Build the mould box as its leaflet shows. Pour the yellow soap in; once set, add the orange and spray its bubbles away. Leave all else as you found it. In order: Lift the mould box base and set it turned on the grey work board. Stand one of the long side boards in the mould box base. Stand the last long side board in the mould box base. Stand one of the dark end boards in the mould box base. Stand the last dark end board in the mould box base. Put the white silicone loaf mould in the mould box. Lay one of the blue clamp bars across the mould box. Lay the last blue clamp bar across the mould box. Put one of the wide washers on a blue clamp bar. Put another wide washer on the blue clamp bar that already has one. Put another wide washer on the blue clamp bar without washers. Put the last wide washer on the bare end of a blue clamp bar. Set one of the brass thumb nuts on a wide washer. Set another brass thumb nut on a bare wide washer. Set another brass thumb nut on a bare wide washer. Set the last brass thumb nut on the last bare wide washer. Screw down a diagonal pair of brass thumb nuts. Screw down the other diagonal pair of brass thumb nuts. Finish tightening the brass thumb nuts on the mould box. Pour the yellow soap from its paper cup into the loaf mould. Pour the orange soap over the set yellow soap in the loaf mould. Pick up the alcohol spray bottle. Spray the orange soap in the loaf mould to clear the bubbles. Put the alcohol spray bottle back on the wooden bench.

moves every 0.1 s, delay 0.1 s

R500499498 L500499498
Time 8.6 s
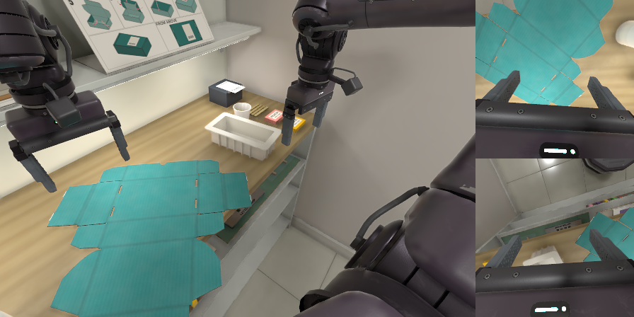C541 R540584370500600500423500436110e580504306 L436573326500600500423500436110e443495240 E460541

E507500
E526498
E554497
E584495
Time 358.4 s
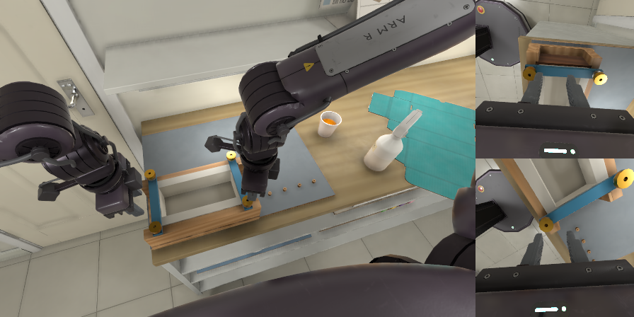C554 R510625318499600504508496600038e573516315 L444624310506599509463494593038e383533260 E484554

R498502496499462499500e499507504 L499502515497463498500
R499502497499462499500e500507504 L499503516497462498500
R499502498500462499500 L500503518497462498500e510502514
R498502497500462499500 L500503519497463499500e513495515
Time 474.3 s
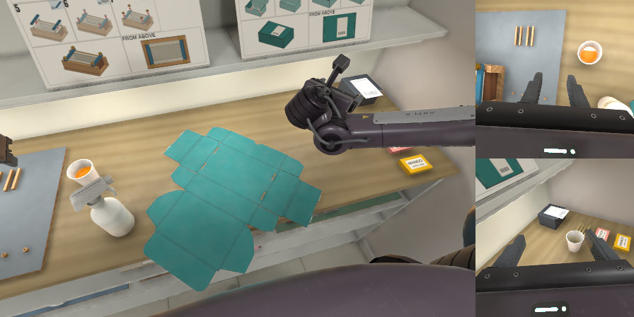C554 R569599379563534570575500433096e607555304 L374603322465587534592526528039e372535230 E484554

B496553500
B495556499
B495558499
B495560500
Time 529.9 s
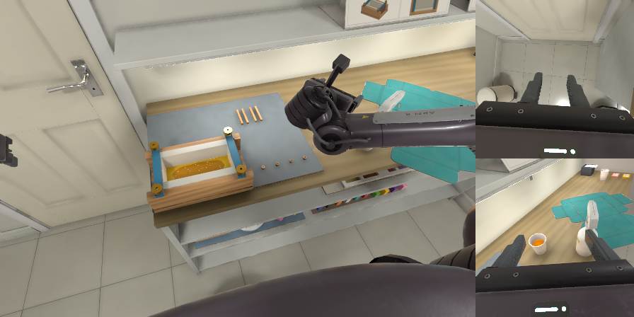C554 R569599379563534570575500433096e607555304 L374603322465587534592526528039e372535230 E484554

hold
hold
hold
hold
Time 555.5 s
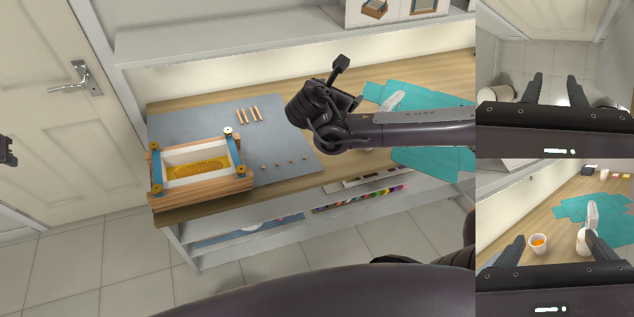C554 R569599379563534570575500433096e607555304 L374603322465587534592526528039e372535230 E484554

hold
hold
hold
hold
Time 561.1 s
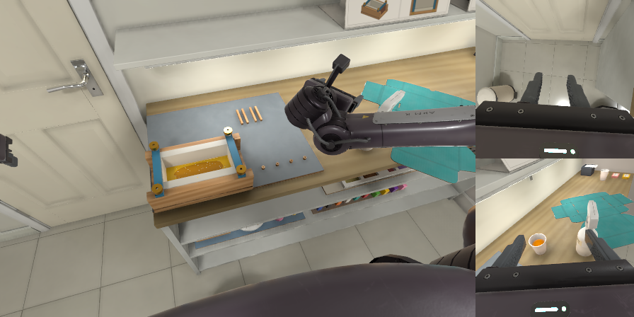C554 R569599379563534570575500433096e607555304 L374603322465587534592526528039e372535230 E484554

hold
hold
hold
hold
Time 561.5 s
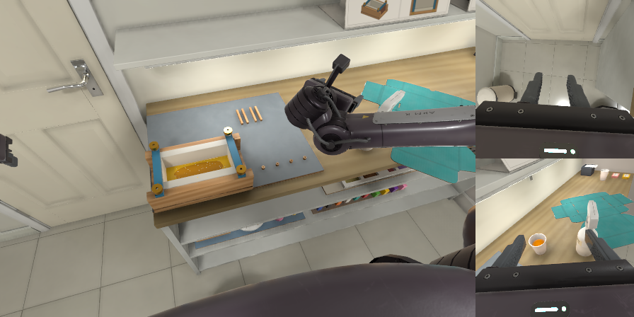C554 R569599379563534570575500433096e607555304 L374603322465587534592526528039e372535230 E484554

hold
hold
hold
hold
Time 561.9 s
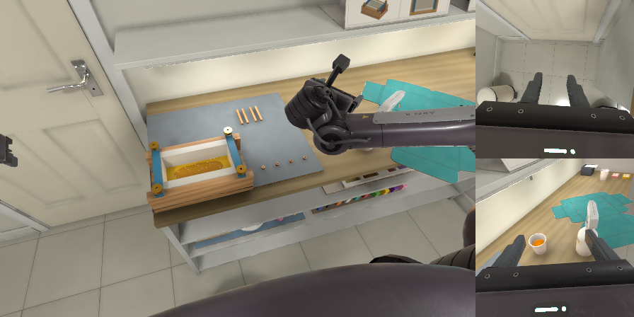C554 R569599379563534570575500433096e607555304 L374603322465587534592526528039e372535230 E484554

hold
hold
hold
hold
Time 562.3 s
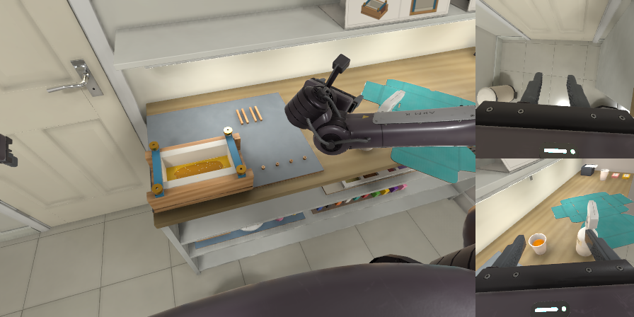C554 R569599379563534570575500433096e607555304 L374603322465587534592526528039e372535230 E484554

hold
hold
hold
hold
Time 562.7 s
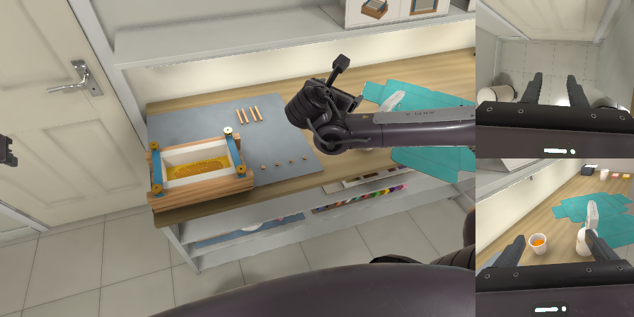C554 R569599379563534570575500433096e607555304 L374603322465587534592526528039e372535230 E484554

hold
hold
hold
hold
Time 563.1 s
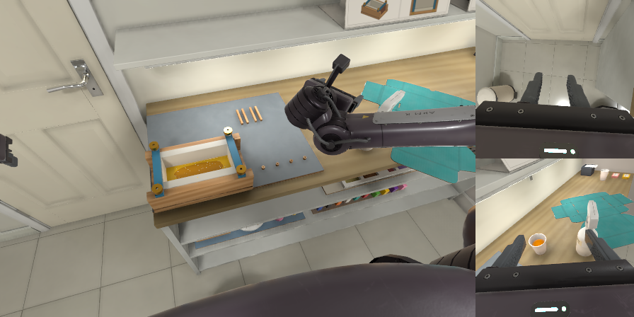C554 R569599379563534570575500433096e607555304 L374603322465587534592526528039e372535230 E484554

hold
hold
hold
hold
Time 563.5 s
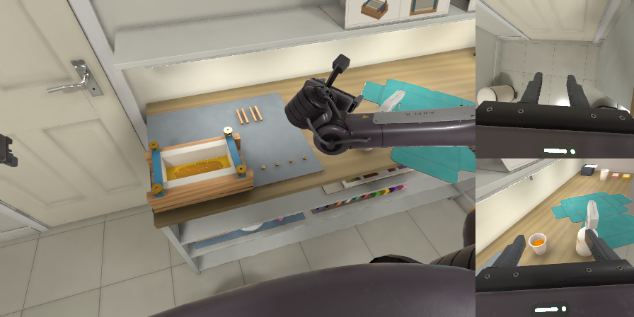C554 R569599379563534570575500433096e607555304 L374603322465587534592526528039e372535230 E484554

hold
hold
hold
hold
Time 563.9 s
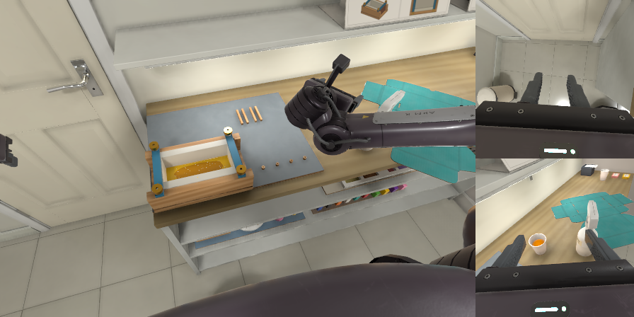C554 R569599379563534570575500433096e607555304 L374603322465587534592526528039e372535230 E484554

hold
hold
hold
hold
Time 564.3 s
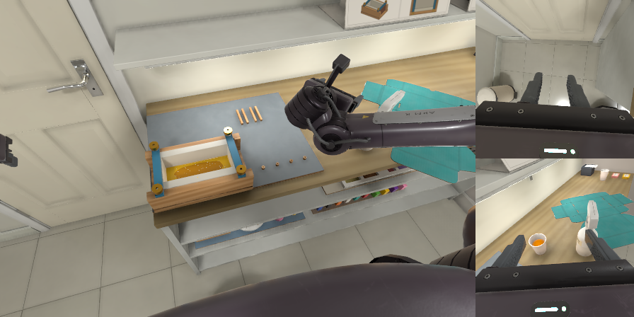C554 R569599379563534570575500433096e607555304 L374603322465587534592526528039e372535230 E484554

hold
hold
hold
hold
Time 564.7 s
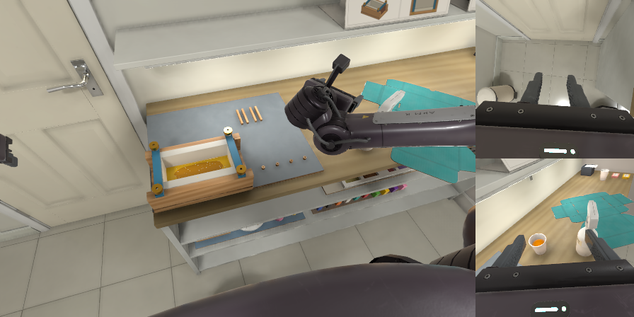C554 R569599379563534570575500433096e607555304 L374603322465587534592526528039e372535230 E484554

hold
hold
hold
hold
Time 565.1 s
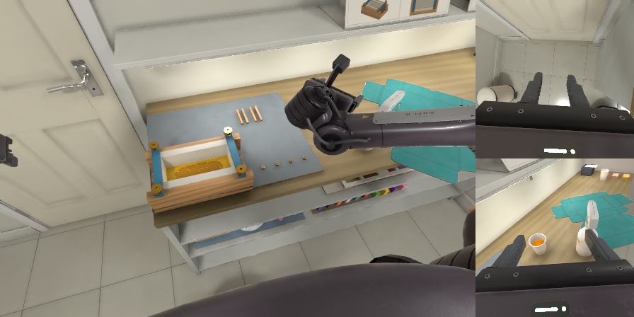C554 R569599379563534570575500433096e607555304 L374603322465587534592526528039e372535230 E484554

hold
hold
hold
hold
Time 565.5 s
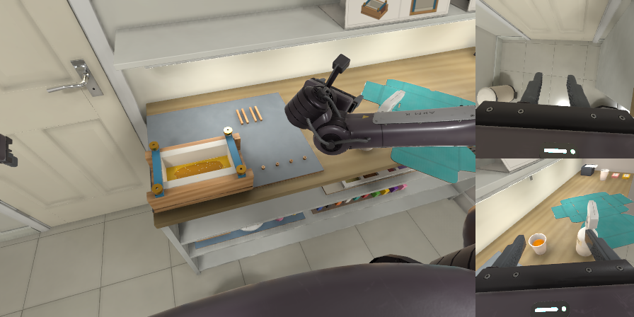C554 R569599379563534570575500433096e607555304 L374603322465587534592526528039e372535230 E484554

hold
hold
hold
hold
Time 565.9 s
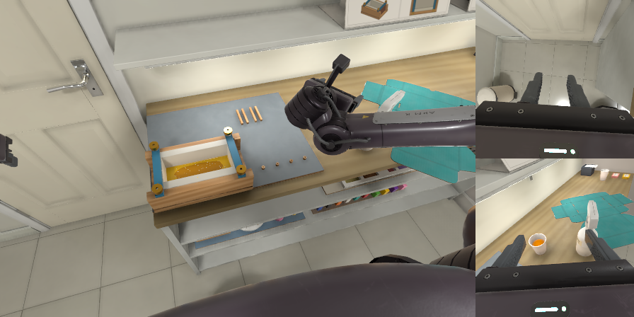C554 R569599379563534570575500433096e607555304 L374603322465587534592526528039e372535230 E484554

hold
hold
hold
hold
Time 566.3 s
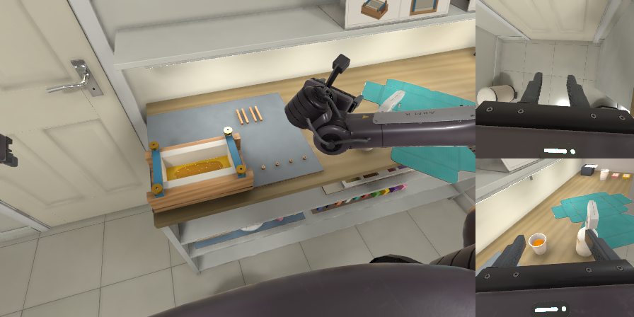C554 R569599379563534570575500433096e607555304 L374603322465587534592526528039e372535230 E484554

hold
hold
hold
hold
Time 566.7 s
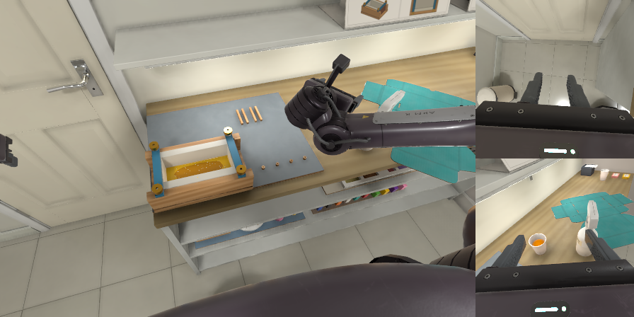C554 R569599379563534570575500433096e607555304 L374603322465587534592526528039e372535230 E484554

hold
hold
hold
hold
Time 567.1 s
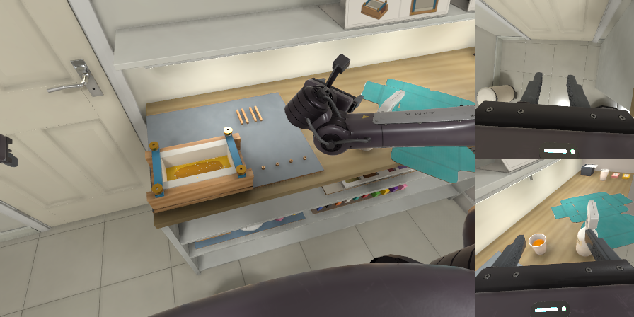C554 R569599379563534570575500433096e607555304 L374603322465587534592526528039e372535230 E484554

hold
hold
hold
hold
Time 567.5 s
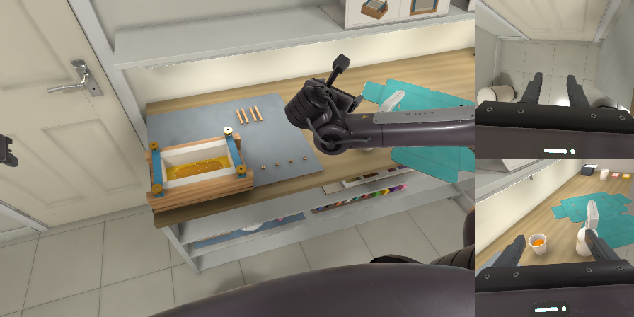C554 R569599379563534570575500433096e607555304 L374603322465587534592526528039e372535230 E484554

hold
hold
hold
hold
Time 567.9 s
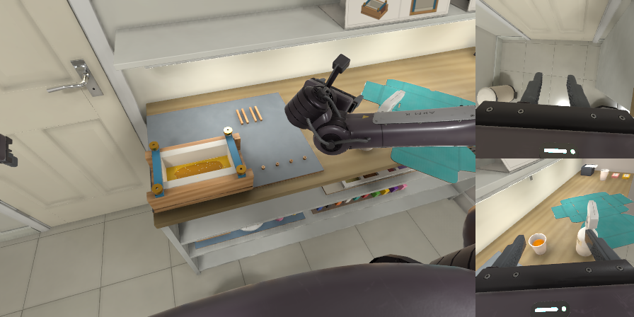C554 R569599379563534570575500433096e607555304 L374603322465587534592526528039e372535230 E484554

hold
hold
hold
hold
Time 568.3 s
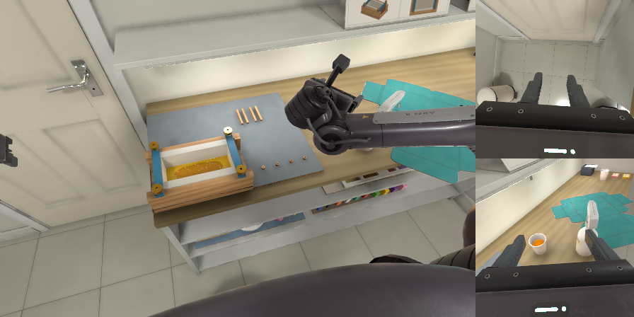C554 R569599379563534570575500433096e607555304 L374603322465587534592526528039e372535230 E484554

hold
hold
hold
hold
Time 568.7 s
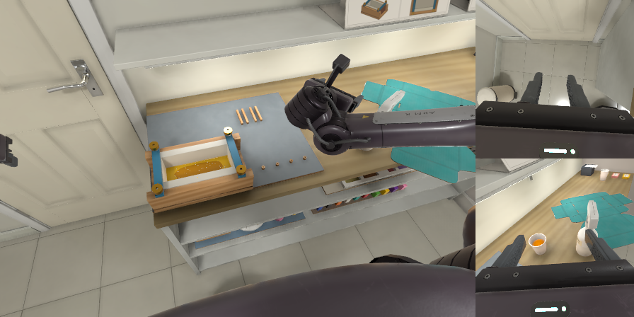C554 R569599379563534570575500433096e607555304 L374603322465587534592526528039e372535230 E484554

hold
hold
hold
hold
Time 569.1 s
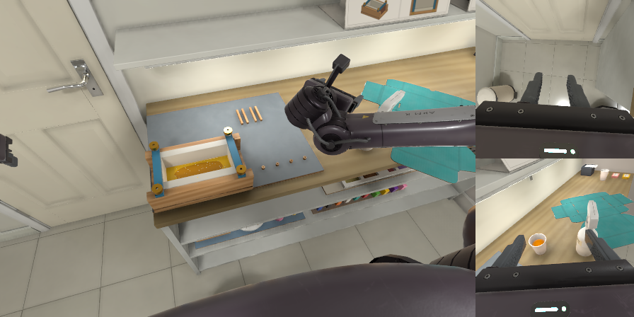C554 R569599379563534570575500433096e607555304 L374603322465587534592526528039e372535230 E484554

hold
hold
hold
hold
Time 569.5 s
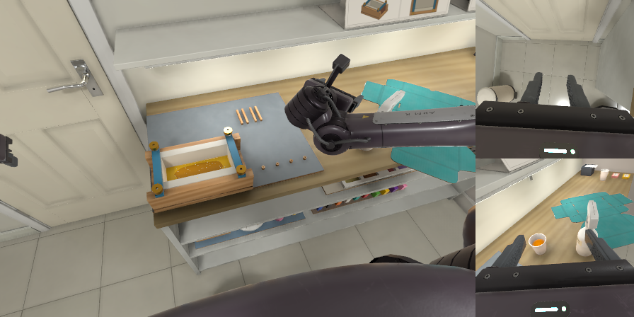C554 R569599379563534570575500433096e607555304 L374603322465587534592526528039e372535230 E484554

hold
hold
hold
hold
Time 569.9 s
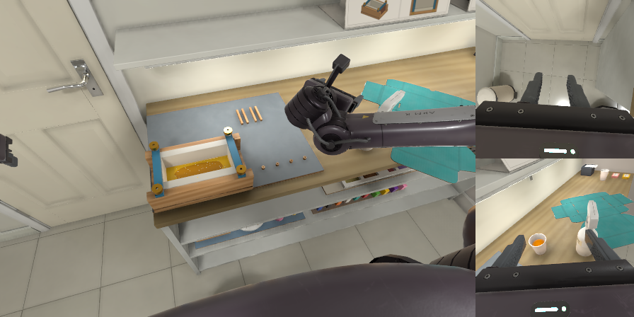C554 R569599379563534570575500433096e607555304 L374603322465587534592526528039e372535230 E484554

hold
hold
hold
hold
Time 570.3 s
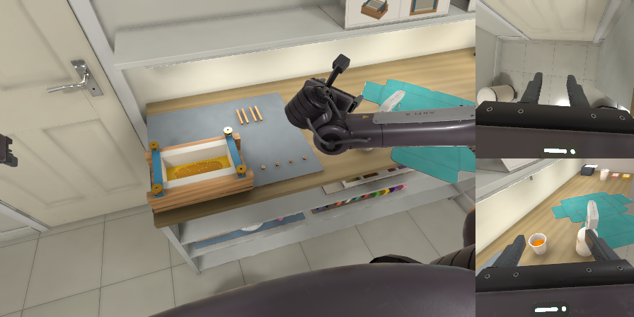C554 R569599379563534570575500433096e607555304 L374603322465587534592526528039e372535230 E484554

hold
hold
hold
hold
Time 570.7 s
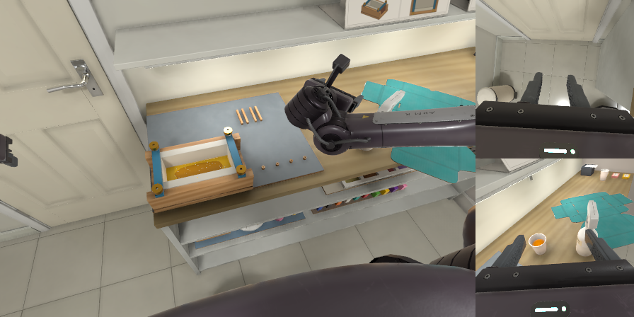C554 R569599379563534570575500433096e607555304 L374603322465587534592526528039e372535230 E484554

hold
hold
hold
hold
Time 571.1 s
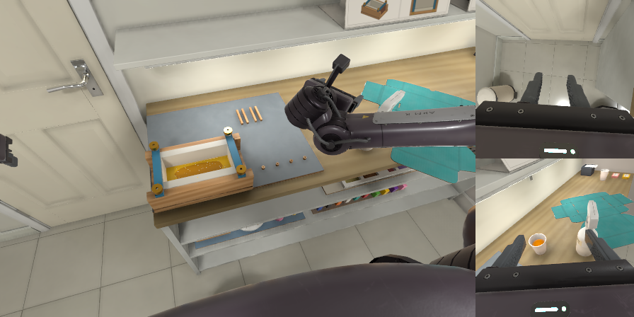C554 R569599379563534570575500433096e607555304 L374603322465587534592526528039e372535230 E484554

hold
hold
hold
hold
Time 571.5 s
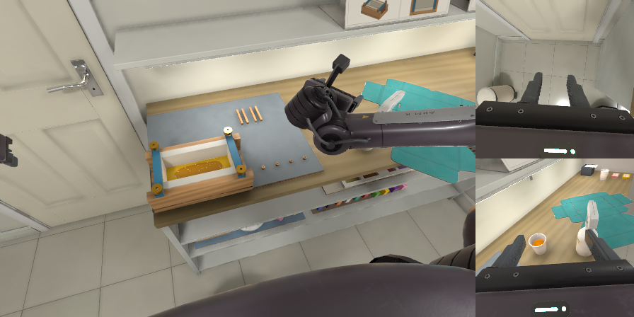C554 R569599379563534570575500433096e607555304 L374603322465587534592526528039e372535230 E484554

hold
hold
hold
hold
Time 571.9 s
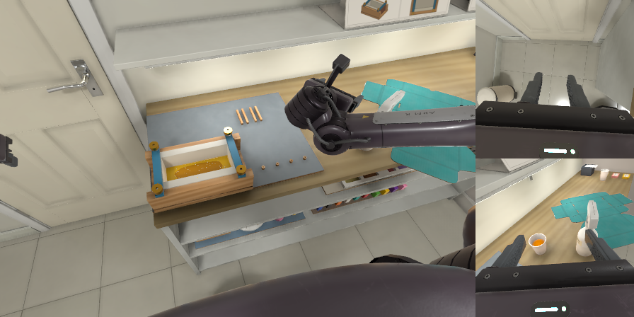C554 R569599379563534570575500433096e607555304 L374603322465587534592526528039e372535230 E484554

hold
hold
hold
hold
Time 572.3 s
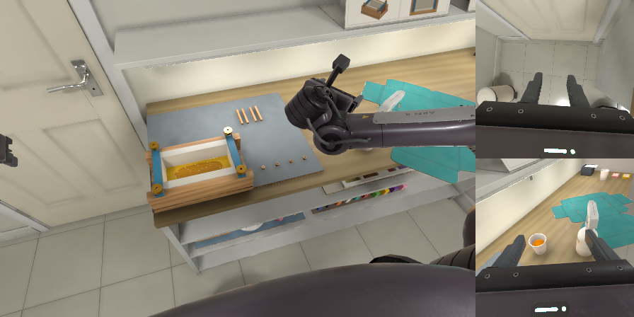C554 R569599379563534570575500433096e607555304 L374603322465587534592526528039e372535230 E484554

hold
hold
hold
hold
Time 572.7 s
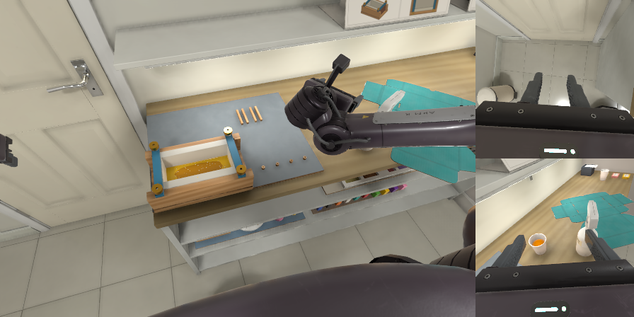C554 R569599379563534570575500433096e607555304 L374603322465587534592526528039e372535230 E484554

hold
hold
hold
hold
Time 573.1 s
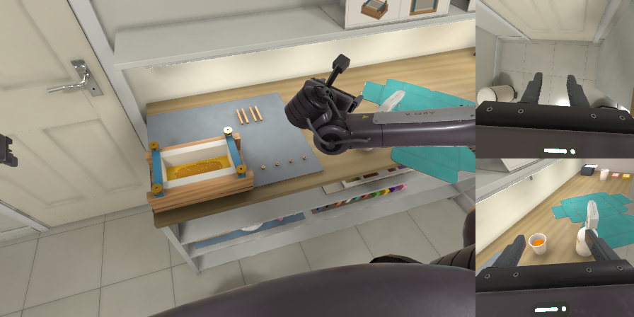C554 R569599379563534570575500433096e607555304 L374603322465587534592526528039e372535230 E484554

hold
hold
hold
hold
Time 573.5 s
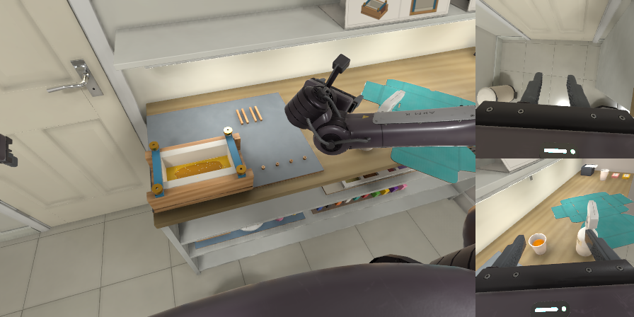C554 R569599379563534570575500433096e607555304 L374603322465587534592526528039e372535230 E484554

hold
hold
hold
hold
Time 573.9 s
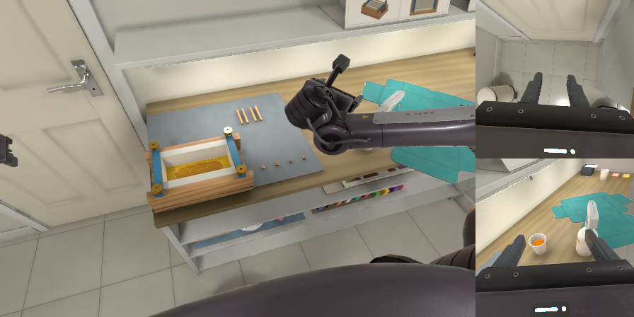C554 R569599379563534570575500433096e607555304 L374603322465587534592526528039e372535230 E484554

hold
hold
hold
hold
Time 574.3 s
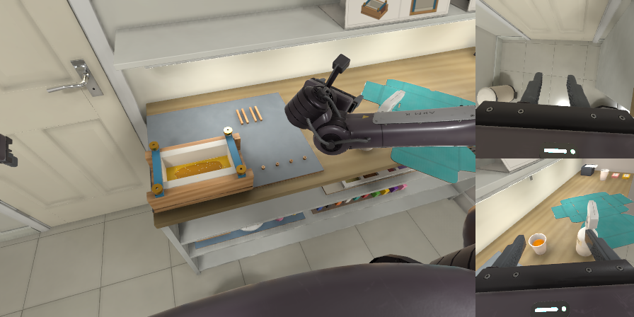C554 R569599379563534570575500433096e607555304 L374603322465587534592526528039e372535230 E484554

hold
hold
hold
hold
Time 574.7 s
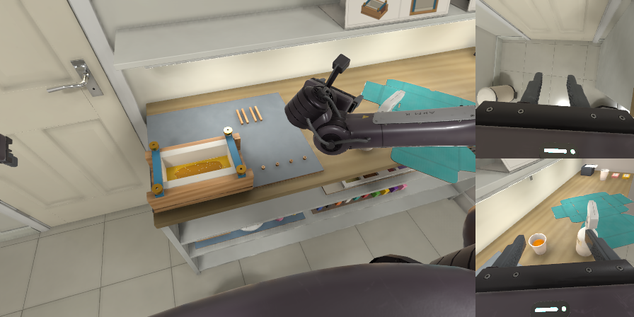C554 R569599379563534570575500433096e607555304 L374603322465587534592526528039e372535230 E484554

hold
hold
hold
hold
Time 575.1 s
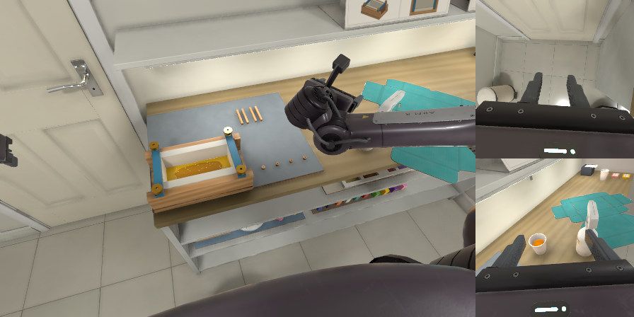C554 R569599379563534570575500433096e607555304 L374603322465587534592526528039e372535230 E484554

hold
hold
hold
hold
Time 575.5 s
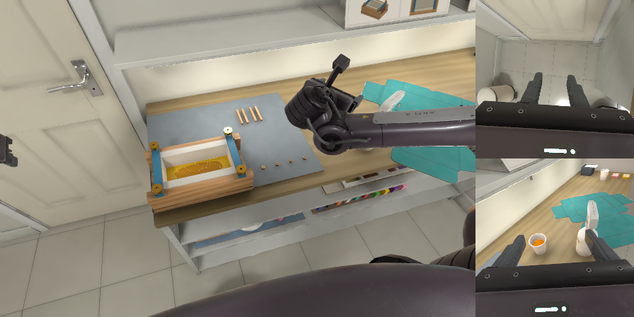C554 R569599379563534570575500433096e607555304 L374603322465587534592526528039e372535230 E484554

hold
hold
hold
hold
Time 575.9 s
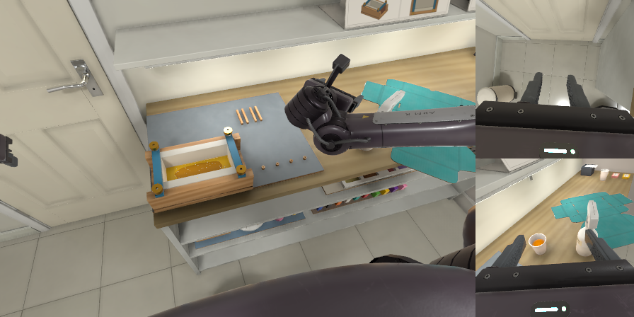C554 R569599379563534570575500433096e607555304 L374603322465587534592526528039e372535230 E484554

hold
hold
hold
hold
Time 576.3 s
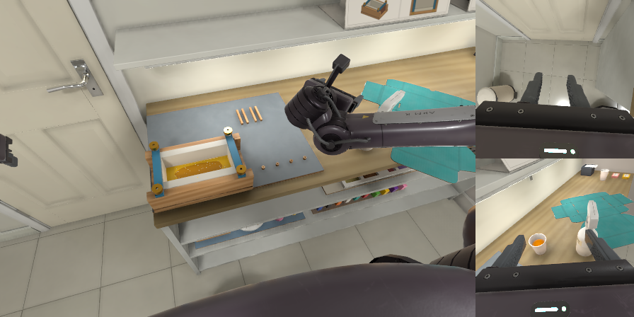C554 R569599379563534570575500433096e607555304 L374603322465587534592526528039e372535230 E484554

hold
hold
hold
hold
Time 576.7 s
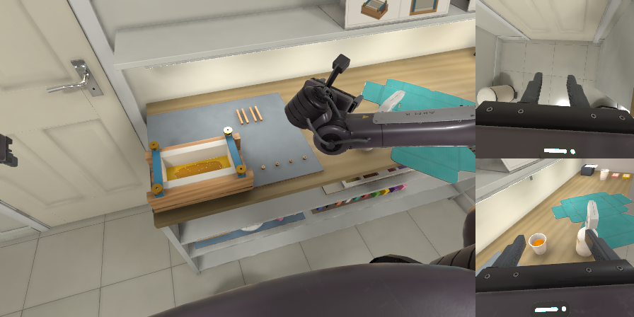C554 R569599379563534570575500433096e607555304 L374603322465587534592526528039e372535230 E484554

hold
hold
hold
hold
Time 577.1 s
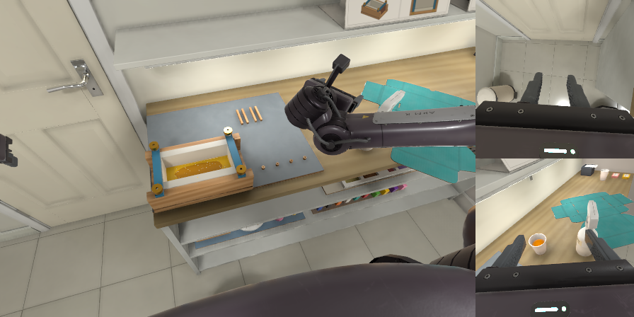C554 R569599379563534570575500433096e607555304 L374603322465587534592526528039e372535230 E484554

hold
hold
hold
hold
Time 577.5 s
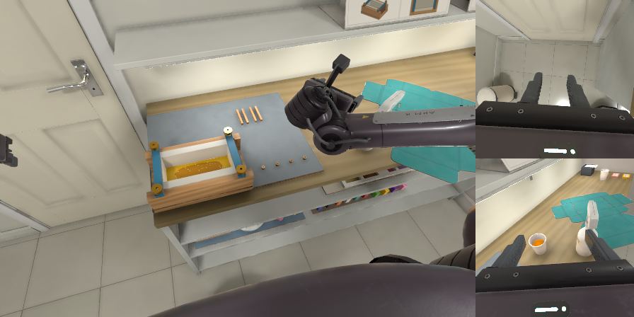C554 R569599379563534570575500433096e607555304 L374603322465587534592526528039e372535230 E484554

hold
hold
hold
hold
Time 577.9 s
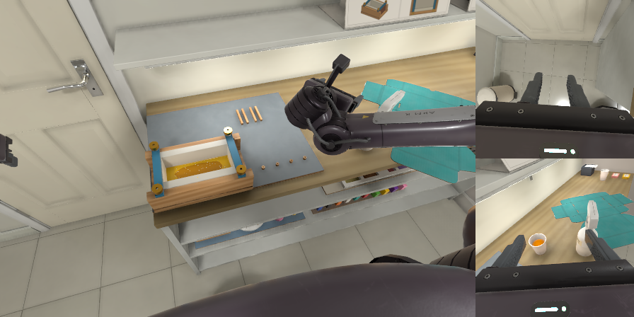C554 R569599379563534570575500433096e607555304 L374603322465587534592526528039e372535230 E484554

hold
hold
hold
hold
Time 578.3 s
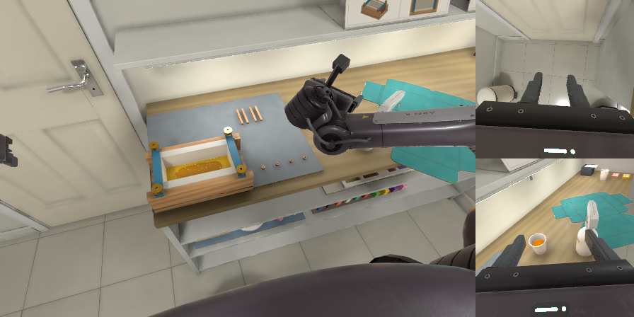C554 R569599379563534570575500433096e607555304 L374603322465587534592526528039e372535230 E484554

hold
hold
hold
hold
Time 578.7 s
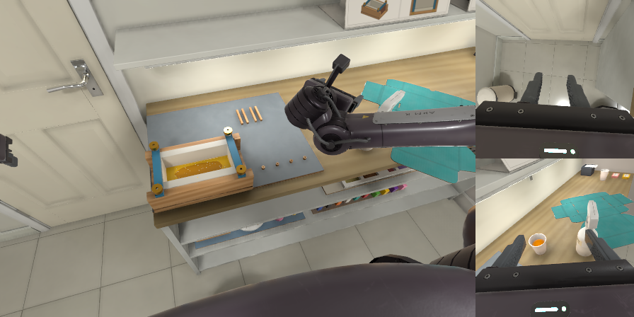C554 R569599379563534570575500433096e607555304 L374603322465587534592526528039e372535230 E484554

hold
hold
hold
hold
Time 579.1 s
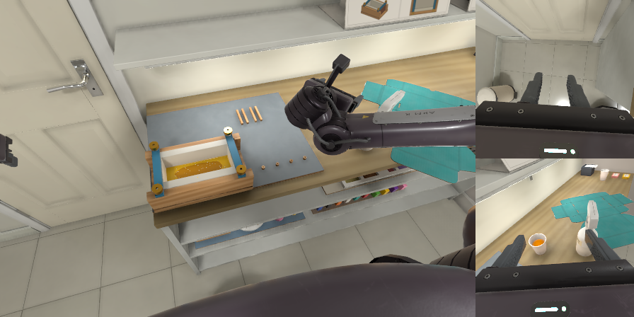C554 R569599379563534570575500433096e607555304 L374603322465587534592526528039e372535230 E484554

hold
hold
hold
hold
